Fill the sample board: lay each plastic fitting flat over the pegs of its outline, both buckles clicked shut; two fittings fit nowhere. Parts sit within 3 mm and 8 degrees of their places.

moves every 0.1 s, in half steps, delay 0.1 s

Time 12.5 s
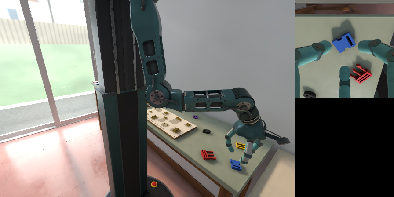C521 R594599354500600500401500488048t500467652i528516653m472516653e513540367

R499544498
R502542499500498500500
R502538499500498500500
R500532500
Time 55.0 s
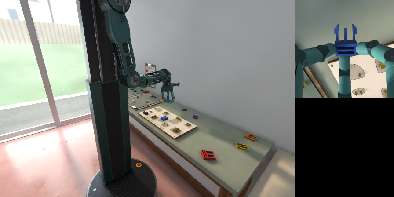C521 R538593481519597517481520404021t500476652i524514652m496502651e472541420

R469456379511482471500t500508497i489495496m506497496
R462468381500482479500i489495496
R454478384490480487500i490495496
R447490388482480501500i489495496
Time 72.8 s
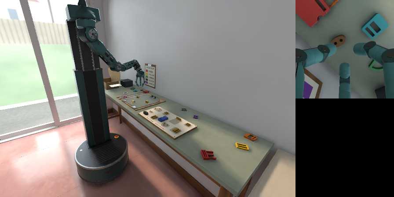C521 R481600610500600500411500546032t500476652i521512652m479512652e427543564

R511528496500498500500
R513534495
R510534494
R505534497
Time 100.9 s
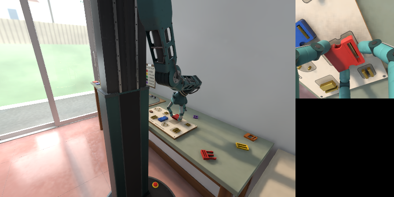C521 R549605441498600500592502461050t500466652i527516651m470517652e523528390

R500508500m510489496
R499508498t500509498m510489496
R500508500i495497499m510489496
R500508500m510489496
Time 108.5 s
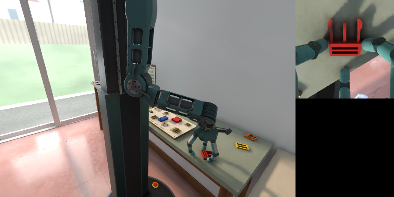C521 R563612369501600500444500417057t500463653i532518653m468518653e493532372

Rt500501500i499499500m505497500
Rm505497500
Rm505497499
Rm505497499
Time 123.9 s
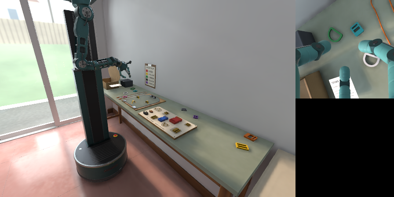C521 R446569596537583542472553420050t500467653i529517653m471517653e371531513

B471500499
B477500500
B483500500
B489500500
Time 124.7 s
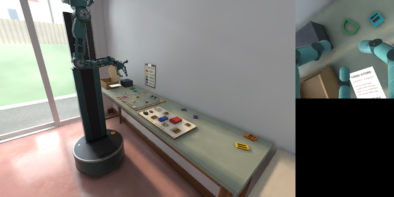C521 R439569605537583542472553420050t500467653i529517653m471517653e364531522

R557508502494520513500
R578522503483524523500
R586540501472524532500
R586556497465522539500
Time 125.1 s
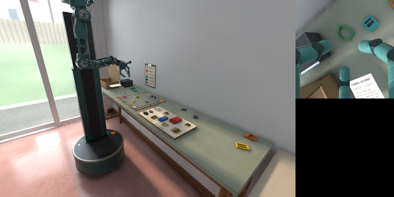C521 R451573605531590531456543421050t500467653i529517653m471517653e377533534

R576568491462518543500
R557580490467512540500
R542586492476508530500
R520580495485504518500
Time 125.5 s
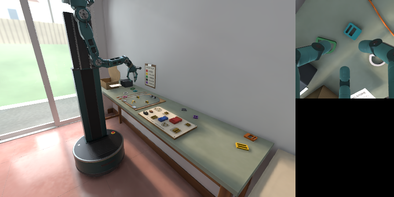C521 R466591603503600504439505421050t500467653i529517653m471517653e399529549

R507562496492502507500
R501536497
R499512498500500500500
hold
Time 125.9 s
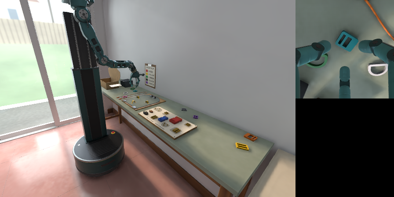C521 R467599602500600500438500421050t500467653i529517653m471517653e403528552

hold
R500516500500502500500
R502530499499504498500
R501536497499506498500
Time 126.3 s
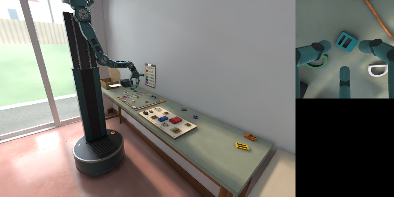C521 R467603602500600500437500422050t500467653i529517653m471517653e403528552

R499536498
R499536498
R500532500
R500524500
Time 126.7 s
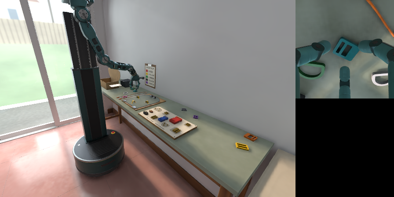C521 R467609602500600500436500423050t500467653i529517653m471517653e405527554

R500516500
R500508500
hold
hold
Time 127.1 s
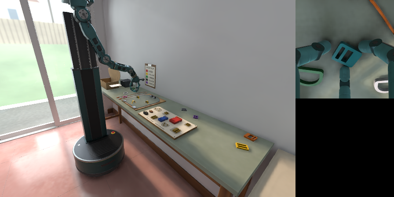C521 R467612602500600500436500423050t500467653i529517653m471517652e406526555

Rt500503500i497499500m502499500
Rt500509500i493496500m507496500
Rt500512500i489494500m510494500
Rt500505500i496497500m505497500
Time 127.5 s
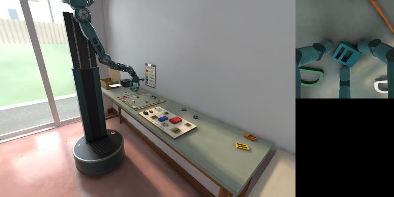C521 R467612602500600500436500423037t500475653i524514653m476514653e406526555

R499504498t500501499i496498498m504498498
Rt500501498i495497497m505497497
hold
Rm504498498
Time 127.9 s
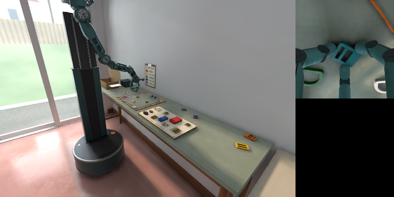C521 R467612602500600500436500423036t500476652i524514652m476514652e406526555

hold
hold
R500490500
R500474500
R501444497502502496500
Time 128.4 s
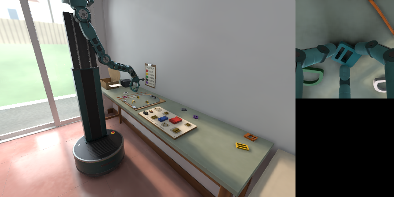C521 R467608602501600500436500424036t500476651i524514652m476514652e405527554

R500420493506502494500
R504400484509504488500
R507392475512506481500
R509392467517508477500
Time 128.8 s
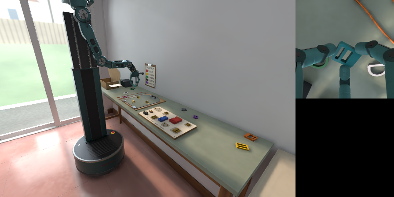C521 R468590599509599506434511426036t500476651i524514652m476514652e396530547

R513394462519510473500
R515396454520510467500
R517398449519510466500
R515402443518512467500
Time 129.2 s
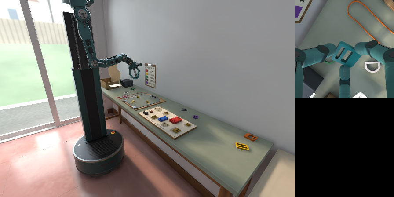C521 R471568591531593519434535434036t500476651i524514652m476514652e384533538

R516406440514512469500
R517416437508512474500
R515424438504512479500
R513442446501510486500
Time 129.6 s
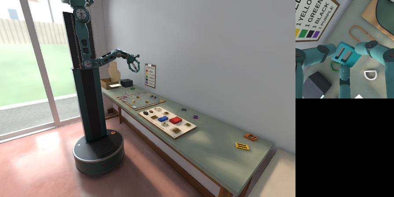C521 R475550578550584522437553443036t500476651i524514652m476514652e376533535

R508458458499508494500
R505476476
R502490492499502498500i495498498
hold
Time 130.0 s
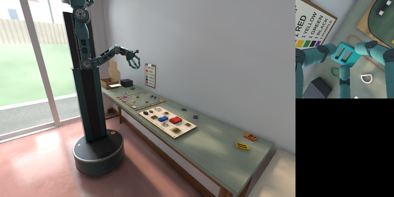C521 R476544572554582520437554445036t500476651i524514652m476514652e376533535

R500502500i495498498
hold
B505500500
B513500500
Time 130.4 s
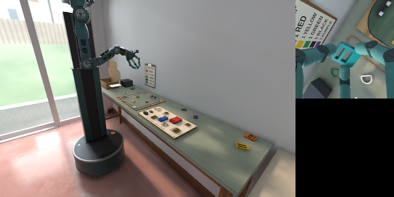C521 R477544572554582519437555444036t500476651i524514652m476514652e376533534

R502500499 B524500500
Ri495498499 B534500501
B543500501
Ri495498498 B550500502
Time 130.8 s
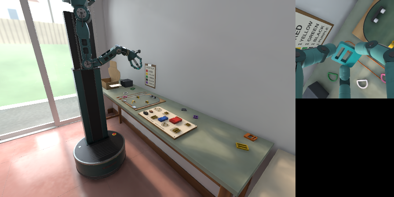C521 R484544562554582519437554444036t500476651i524514652m476514652e384533524

Ri495498498 B557500502
Ri495498498 B563500503
Ri495498498 B567500503
Ri495498498 B570500503
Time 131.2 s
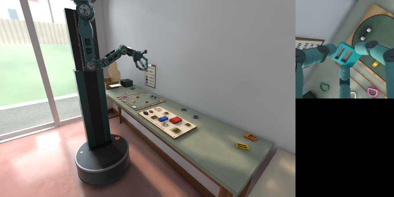C521 R499544542554582520438555444036t500476651i524514652m476514652e399533503

Ri495498498 B571500502
Ri495498499 B571500502
Ri495498499 B570500502
Ri495498499 B567500503
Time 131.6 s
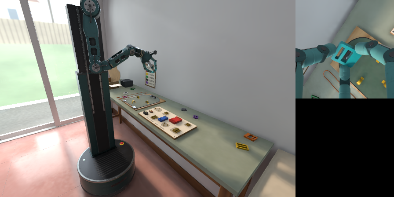C521 R517544518554582520438555444036t500476651i524514652m476514652e417533479

Ri495498498 B562500502
Ri495498498 B556500502
Ri495498498 B549500502
Ri495498498 B541500502
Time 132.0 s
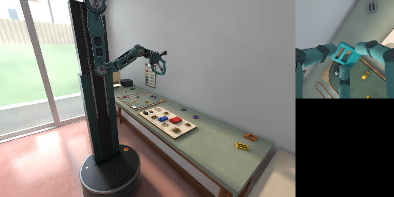C521 R532544499553582521438555444036t500476651i524514652m476514652e431533460

Ri495498498 B532500501
Ri495498498 B523500500
Ri495498498 B513500500
Ri495498498
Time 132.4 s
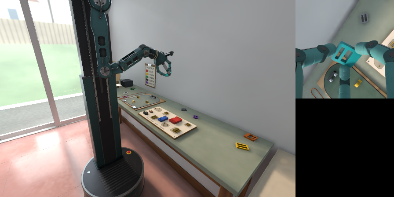C521 R538544490553582521438555443036t500476651i524514652m476514652e438533451

Ri495498499
Ri495498499
Ri495498499
Ri495498498
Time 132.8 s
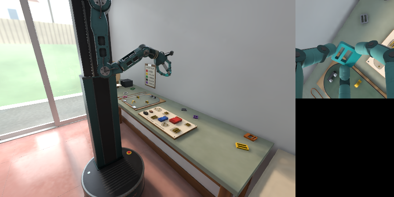C521 R537544491554582521438555443036t500476651i524514652m476514652e438533452

Ri495498498
Ri495498498
Ri495498498
Ri495498498
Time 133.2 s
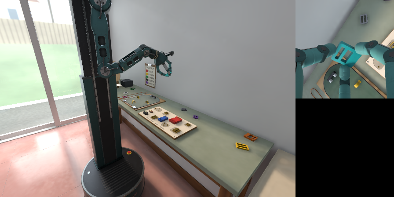C521 R538544491553582521438555443036t500476651i524514652m476514652e438533451

Ri495498498
Ri495498498
R502506499i495498498
R500516500i495498499e500516500
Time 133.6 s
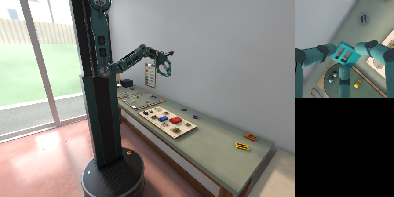C521 R538545491553582521438555443036t500476651i524514652m476514652e438533451

R498528501i495498499e500532500
R498538501t500501500i495498499e500542500
R500548500i494498498e497542499
R502552499i494498498e497542499
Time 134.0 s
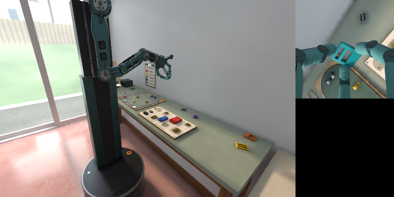C521 R537554491553582521438554443036t500476652i524514652m476514652e437540451

R502550499i494498498e497542499
R500542500i495498498e500542500
R498540501i495498498e500542500
R500540500i495498498e500542500
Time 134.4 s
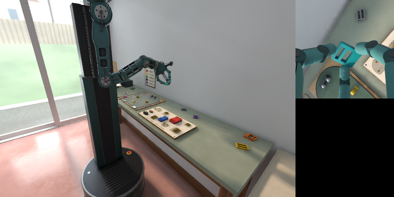C521 R537563491553582521438555443036t500476652i524514652m476514652e437549451

R500542500i495498498e500542500
R500542500i495499498e500542500
R500540500i495499499e500542500
R499540498i495499499e500542500
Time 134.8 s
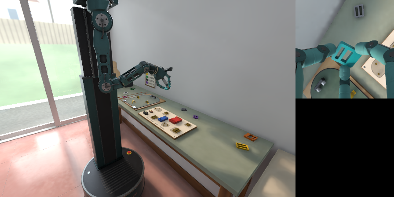C521 R538572491554582521438555443036t500476652i524514652m476514652e437558451

R499542498i495498499e500542500
R500542500i494498498e500542500
R500540500i494498498e500542500
R500540500i494498498e503542501
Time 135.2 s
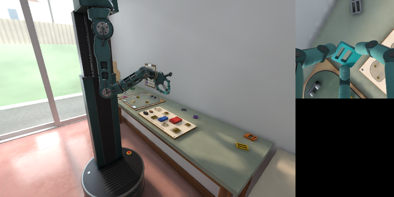C521 R537580491554582521438555443036t500476652i524514652m476514652e437567451

R500538500i495499498e503542501
R500534500i495499498e505542501
R500522500i495499498e505536501
R500510500i495499499
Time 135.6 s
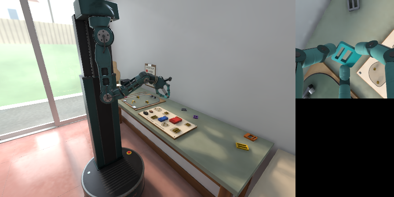C521 R537587491554582521438555443036t500476652i524514652m476514652e438575451

Ri495499499
Ri494499499
Ri494498498
R500502500i494498498
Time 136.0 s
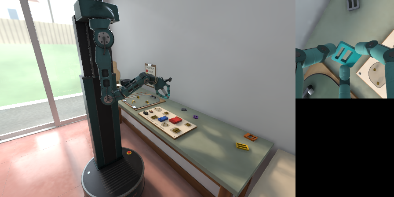C521 R537587491554582521438555443036t500476652i524514652m476514652e438576451

R501500497i494499498
R502484480497502502500i495499498
R504464459494506506500i495499498
R506454434487508521500i495499498
R505458421480508537500i495499498
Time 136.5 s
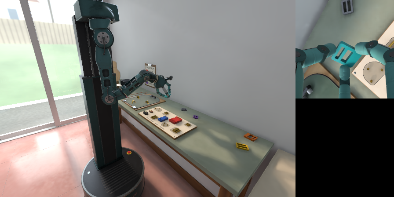C521 R538581483549586515433548443036t500476652i524514652m476514652e444576453

R503482425479504551500i495499499
R500514436480502558500i495499499m505497499
R497552451485500555500i494499499
R496578465489500545500i494499498
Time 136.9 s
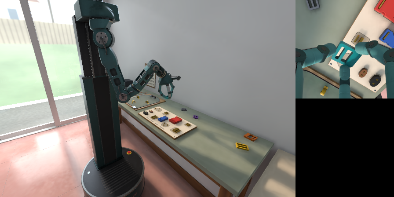C521 R537583469514599502421512440036t500476652i524514652m476514652e466572454

R496582481494500529500i494499498
R498568492496500514500i494499498
R499542498i495499498
R500516500i495499498
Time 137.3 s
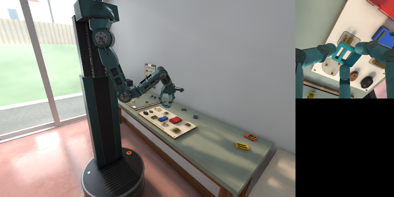C521 R536597466499600499420499440036t500476652i524514652m476514652e465572453

Ri495499498
Ri495499498
R500500500i495499498
R496510498503500501500i495499499
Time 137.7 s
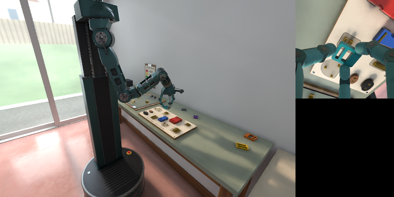C521 R536598466500600499420499440036t500476652i524514651m476514652e465572453

R494522494505500501500i495499499
R494530494i495499499
R494530494503500501500i494499498
R496524498i494499498
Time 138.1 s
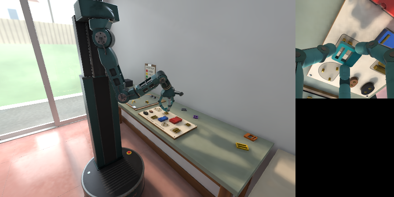C521 R535603465499600502420500440036t500476652i524514652m476514652e462573453

R497518499i494499498
R500512500i495499499
R500510500i495499499
R500510500i495499499
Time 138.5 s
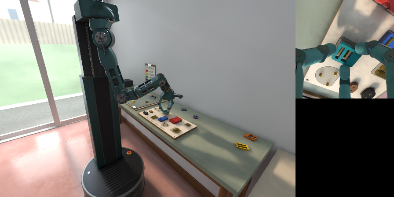C521 R535606465499600502420500440036t500476652i524514652m476514652e460574453

R500510500i494499498
R500510500i494499498
R500510500i495499498
Ri495499499
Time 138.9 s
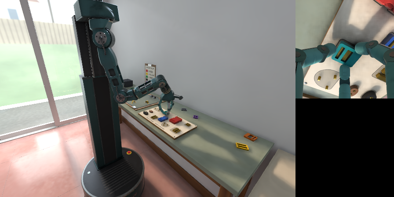C521 R535608465499600502420500440036t500476652i524514652m476514652e460574453

Ri495499499
Ri495499499
Ri495499498
Ri496499499m504498499
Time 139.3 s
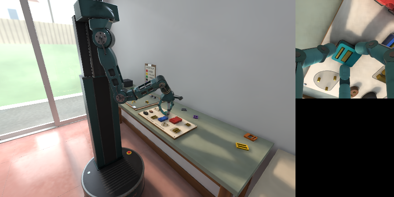C521 R535609465499600502420500440036t500476652i524514652m476514652e459574453

Rt500500499i498500500m502499500
Rt500499500i501500500m499500500
Ri501501500
Rt500498501i502501500m498501500
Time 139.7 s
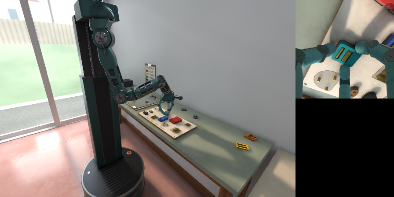C521 R535609465499600502420500440038t500475652i525514652m475514652e459574453

Rt500497500i502501500m498501500
Rt500495500i503502500m497502500
Rt500495500i502501500m498501500
hold
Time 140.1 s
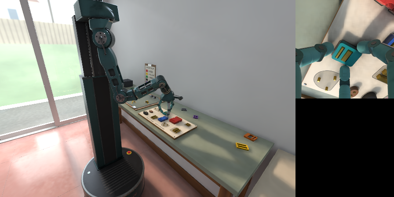C521 R535609465499600502420500440047t500469652i528516652m472516653e459574453

hold
Rt500499500
R500496500
R500488500
R500478500
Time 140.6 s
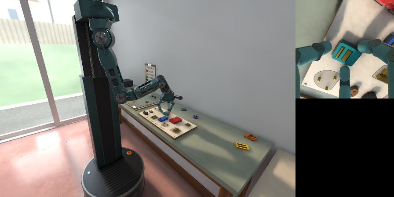C521 R535607465499600502420500440047t500468652i528516652m472516653e460574453

R500468500
R500464500
R500466500
R500478500
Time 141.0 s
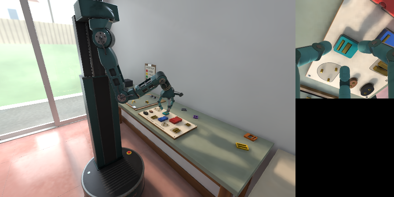C521 R535601465499600502420500440047t500468652i528516652m472516653e462573453

hold
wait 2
Rt500498501i502501501m498501501
Rt500486504i512507503m488507503
Rt500469505i527516504m473516504
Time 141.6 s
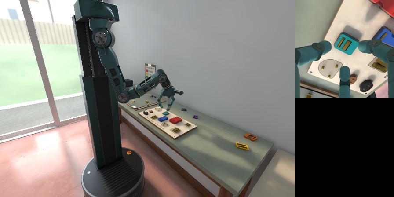C521 R535600465499600502420500440065t500459655i535520655m465520655e463573453

Rt500459501i537522500m463522500
Rt500466497i533519497m467519497
Rt500478495m480511495
Rt500489497i508505497m492505497
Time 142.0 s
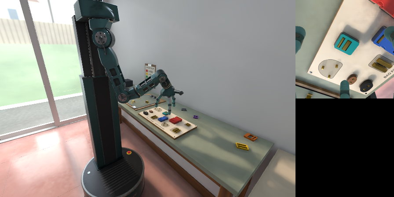C521 R535600465499600502420500440148t500417653i572541653m429541653e463573453

hold
hold
Rt500501500
R500496500t500510500i496498500m504498500
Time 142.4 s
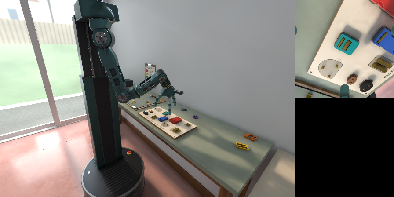C521 R535600465499600502420500440148t500415653i573542652m427542653e463573453

R503488501502500499500t500513500i491495500m509495500
R507482500501502497500t500511500i490494500m510494500
R512480500500504493500t500508500i490494500m509495500
R518480499501504490500t500505500i490494500m509495500
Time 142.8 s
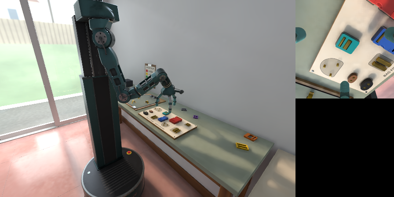C521 R537596465502600502419503441122t500431653i560535653m440535653e464573453

R524482498502506487500t500504500i490494500m509495500
R532484495502508487500t500505500i490494500m509495500
R536486495501508486500t500507500i490494500m509495500
R541490495501508486500t500508500i490494500m509495500
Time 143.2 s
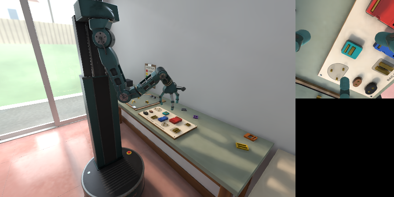C521 R543593465511599503417511445102t500436653i549528653m449529653e466572452

R543492494501510486500t500508500i490494500m510494500
R545494495502510487500t500508499i490494495m510494499
R545496495503510489500t500508500i490494491m510494494
R544500493502510492500t500508500i490494486m511494489
